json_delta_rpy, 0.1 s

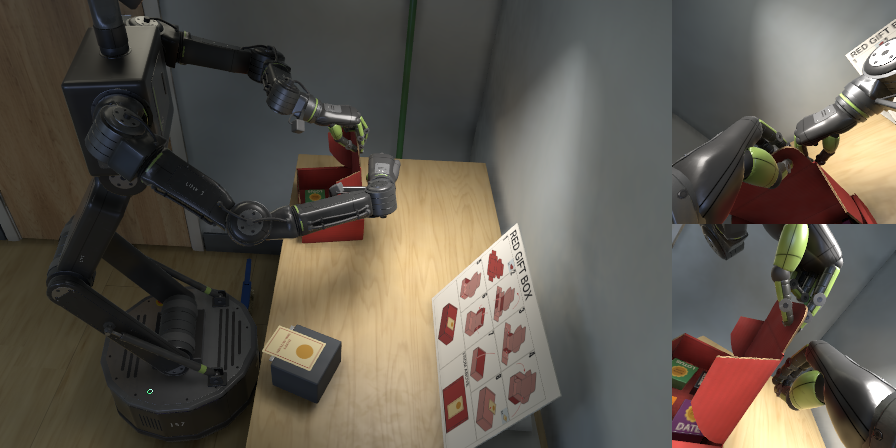R 609 -84 966, 11 58 -81, 18 79 59, 0, tips 15 41 124, 24 50 125, 6 49 125, -10 41 61, -22 41 55. L 559 -73 1056, 40 -1 -91, -91 1 -40, 0, tips 15 -42 122, 25 -53 126, 1 -53 125, -10 -43 56, -22 -42 51. Base. Camera 360 -1264 1888, 9 74 -67, 99 -11 2

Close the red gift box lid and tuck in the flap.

{"right": {"position": {"x": -0.4, "y": -0.1, "z": 0.3}}, "left": {"position": {"x": -3.2, "y": 0.3, "z": -2.2}, "rotation": {"roll": -0.1, "pitch": -3.9, "yaw": -0.1}}}
